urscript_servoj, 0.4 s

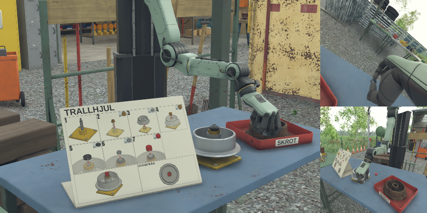R joints -26 17 75 -4 -53 6, 643 283 93, 4 1 -100, 93 36 4, 5, tips 22 39 128, 25 72 130, 8 54 76, -14 52 67. Torso joints 827. Base. Camera 2029 -529 614, -93 27 -25, 28 96 0
servoj([-0.4532, 0.2945, 1.3093, -0.0690, -0.9173, 0.1050])
rq_move(244)
set_thumb([0.022, 0.039, 0.128])
set_index([0.025, 0.072, 0.130])
set_middle([0.008, 0.054, 0.076])
set_ring([-0.014, 0.052, 0.067])
set_torso([0.827])
set_base([0.000, 0.000, 0.0000])

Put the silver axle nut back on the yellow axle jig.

servoj([-0.3670, 0.2439, 1.4835, 0.0799, -1.0456, -0.1273])
rq_move(255)
set_thumb([0.023, 0.047, 0.125])
set_index([0.026, 0.064, 0.127])
set_middle([0.008, 0.053, 0.077])
set_ring([-0.014, 0.051, 0.067])
set_base([0.000, 0.000, -0.0002])
